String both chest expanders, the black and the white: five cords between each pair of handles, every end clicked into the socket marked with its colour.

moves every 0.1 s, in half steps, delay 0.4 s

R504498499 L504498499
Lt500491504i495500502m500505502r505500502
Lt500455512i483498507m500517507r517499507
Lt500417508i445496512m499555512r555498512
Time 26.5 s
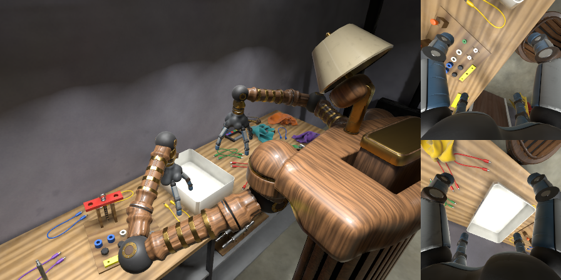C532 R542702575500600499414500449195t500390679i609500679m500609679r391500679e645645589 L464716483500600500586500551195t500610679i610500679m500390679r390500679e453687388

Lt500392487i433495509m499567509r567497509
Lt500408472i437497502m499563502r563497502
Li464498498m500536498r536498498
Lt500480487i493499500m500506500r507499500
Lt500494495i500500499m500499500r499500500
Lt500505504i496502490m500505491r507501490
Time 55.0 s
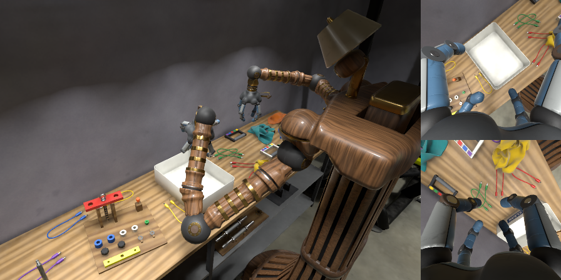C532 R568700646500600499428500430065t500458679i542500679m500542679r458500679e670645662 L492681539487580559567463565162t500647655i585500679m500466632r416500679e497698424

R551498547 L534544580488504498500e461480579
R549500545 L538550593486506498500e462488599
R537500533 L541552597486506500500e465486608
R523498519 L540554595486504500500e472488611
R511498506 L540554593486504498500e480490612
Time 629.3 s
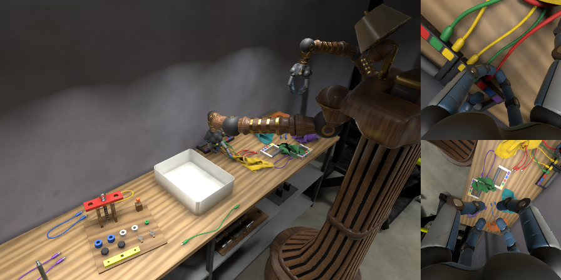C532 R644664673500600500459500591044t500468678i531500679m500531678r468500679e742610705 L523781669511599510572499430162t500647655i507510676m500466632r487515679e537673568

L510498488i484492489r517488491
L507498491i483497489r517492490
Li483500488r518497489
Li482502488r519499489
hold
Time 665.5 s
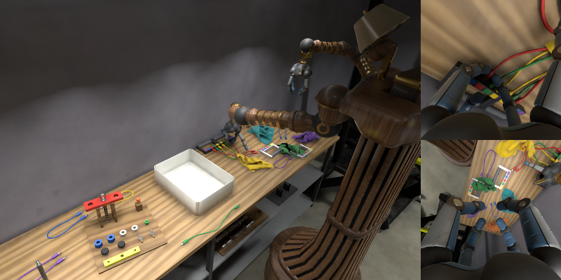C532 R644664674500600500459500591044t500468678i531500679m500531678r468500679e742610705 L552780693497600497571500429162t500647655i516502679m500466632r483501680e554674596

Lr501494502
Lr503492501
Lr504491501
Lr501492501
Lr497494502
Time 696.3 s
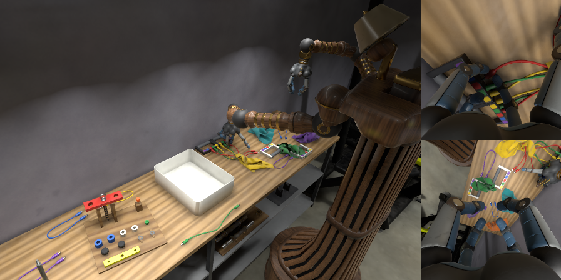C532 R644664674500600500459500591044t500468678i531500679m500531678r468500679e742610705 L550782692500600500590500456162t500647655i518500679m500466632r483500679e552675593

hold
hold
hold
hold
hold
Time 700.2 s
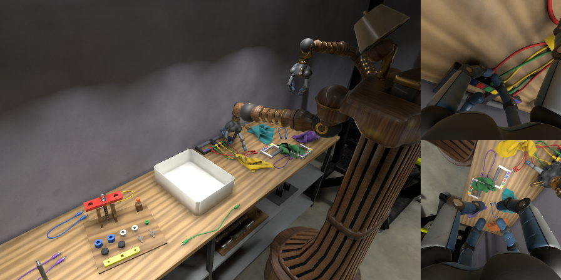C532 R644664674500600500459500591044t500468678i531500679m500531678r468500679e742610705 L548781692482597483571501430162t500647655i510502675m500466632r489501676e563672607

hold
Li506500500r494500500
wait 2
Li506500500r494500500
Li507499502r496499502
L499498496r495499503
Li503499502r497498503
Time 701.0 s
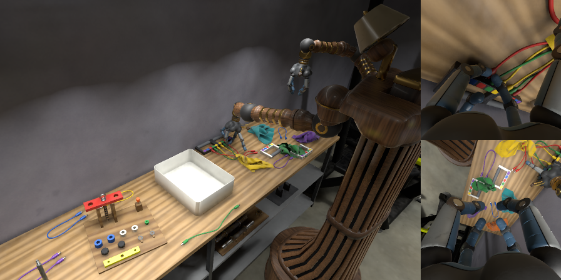C532 R644664674500600500459500591044t500468678i531500679m500531678r468500679e742610705 L548781692482597483571501430162t500647655i513502674m500466632r486501675e564673607

Li501500501
hold
Lr498498502
hold
Lr497498503
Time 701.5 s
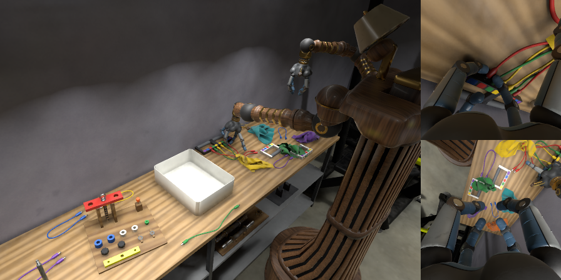C532 R644664674500600500459500591044t500468678i531500679m500531678r468500679e742610705 L548781692481597483571501430162t500647655i521501677m500466632r482501676e564673607

L501498496t500501499r496499503
L505496491r494500502
L508492487502500500500r494501501e493494497
L508492485509502495500r494503500e472490474
L508492485519504489500r497504499
L506494483524504484500i499500501r503501500
L506494483524506484500r505499501
L504496485520504487500i498499501r505498501
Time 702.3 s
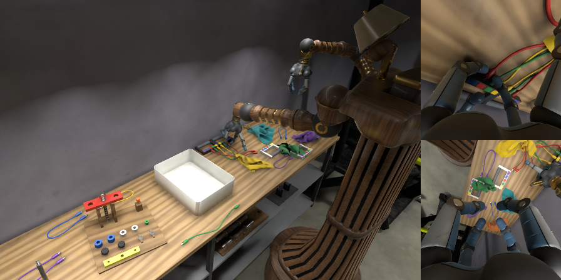C532 R644664674500600500459500591044t500468678i531500679m500531678r468500679e742610705 L549780691481597483571502430162t500647655i522501677m500466632r480500678e562671606

L504496489515504490500i499499501r503498500
L503496493507502495500i499499501
L502498498
hold
hold
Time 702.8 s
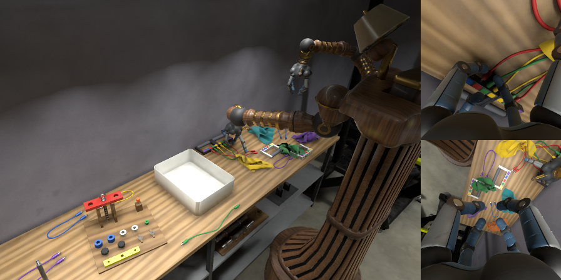C532 R644664673500600500459500591044t500468678i531500679m500531678r468500679e742610705 L551779688492600503569508428162t500647655i521501678m500466632r481501679e548671589

hold
hold
hold
Lr503500500
hold
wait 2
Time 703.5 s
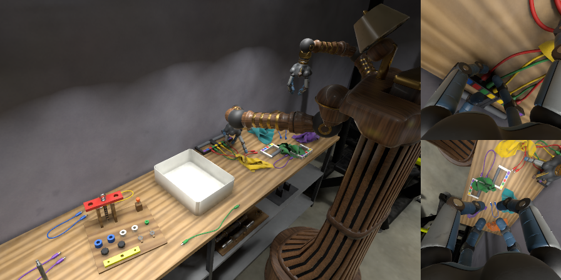C532 R644664673500600500459500591044t500468678i531500679m500531678r468500679e742610705 L551779688494600506569508428162t500647655i520500679m500466632r482500679e546672586

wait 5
L500504498
L498508500500498498500
L500508502500494498500
L501504504500488500500
L501500504500486502500e511500517
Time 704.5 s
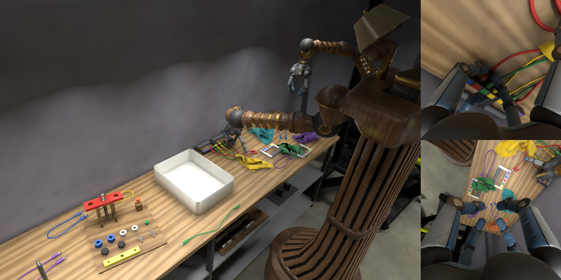C532 R644664674500600500459500591044t500468678i531500679m500531678r468500679e742610705 L551779688494600506569508428162t500647655i520500679m500466632r485500679e546672586

L501498506502486500500
L499498506502492500500
L496500503500498500500
L496500501r501499501
hold
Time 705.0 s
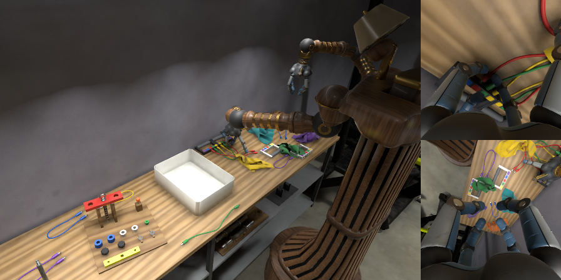C532 R644664674500600500459500591044t500468678i531500679m500531678r468500679e742610705 L551781689494600505575508434162t500647655i520500679m500466632r485500679e547673587

hold
Lr500500499
Lr500500498
hold
Lr499500500
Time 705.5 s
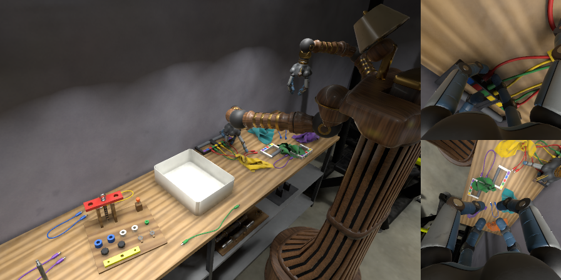C532 R644664674500600500459500591044t500468678i531500679m500531678r468500679e742610705 L550781690494600505577508436162t500647655i520500679m500466632r485500680e548673588

hold
Lr500500501
hold
hold
L500498498
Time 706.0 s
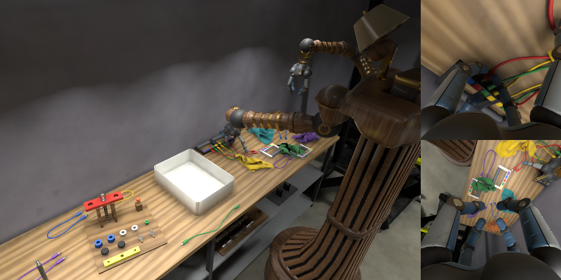C532 R644664674500600500459500591044t500468678i531500679m500531678r468500679e742610705 L550782690494600505576508436162t500647655i520500679m500466632r485500678e548674588

hold
L500498500
L500500500
hold
L500498498
Lr499500500
hold
Li492500499
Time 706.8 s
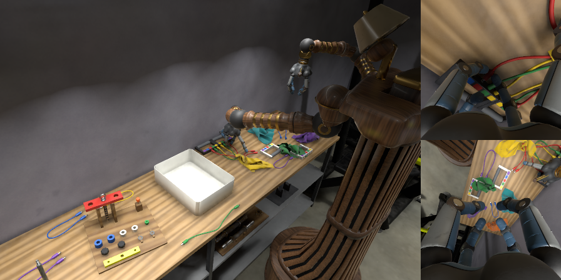C532 R644664674500600500459500591044t500468678i531500679m500531678r468500679e742610705 L550782690494600505576508436162t500647655i520500679m500466632r486500679e548674589

Li487500495r514500492
Li486500494r516500490
Li484500490
Li483500490
hold
Li484500491
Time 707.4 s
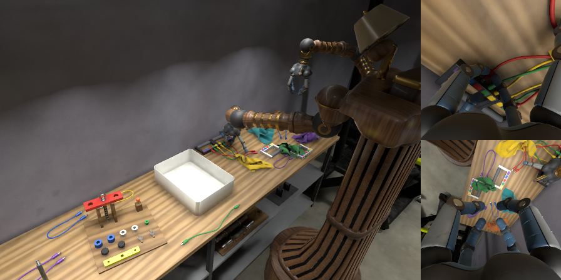C532 R644664674500600500459500591044t500468678i531500679m500531678r468500679e742610705 L550782690494600505576508436162t500647655i516500679m500466632r487500678e548674589

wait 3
L502498498496502501500
L500496498494504501500
L500496498492506501500
L500496498490508499500
L500496500490508499500
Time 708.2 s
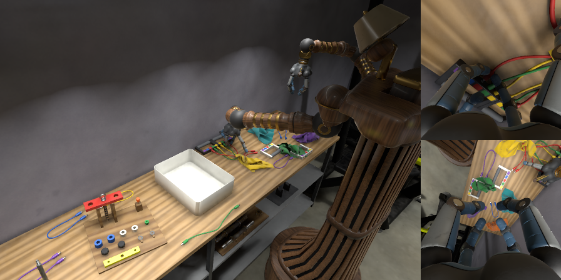C532 R644664674500600500459500591044t500468678i531500679m500531678r468500679e742610705 L550782690494600505576508436162t500647655i515500678m500466632r488500677e548674589

L498496500490508501500
L500496498488508502500
L500496498488508502500
L500496498492508503500
L499496496495506505500
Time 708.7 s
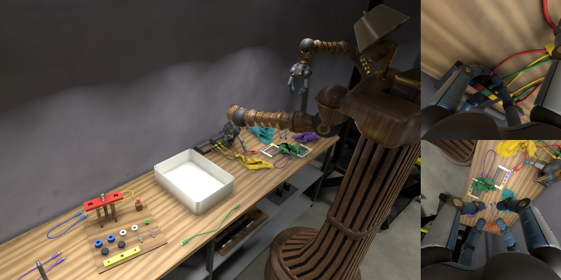C532 R644664674500600500459500591044t500468678i531500679m500531678r468500679e742610705 L549781690495600498572502431162t500647655i515500678m500466632r488501677e552673594

L500498498496504503500
L502498498
hold
hold
L498498498
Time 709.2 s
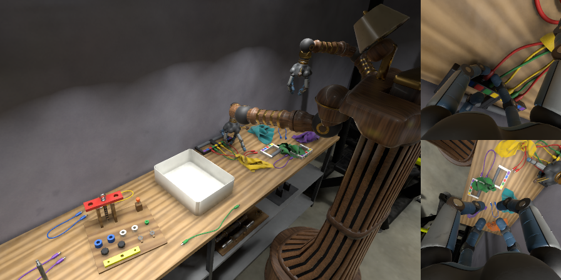C532 R644664674500600500459500591044t500468678i531500679m500531678r468500679e742610705 L549781690492599489567497426162t500647655i515500678m500466632r488500677e556673599

L498498500
L498500500
L498500500
hold
hold
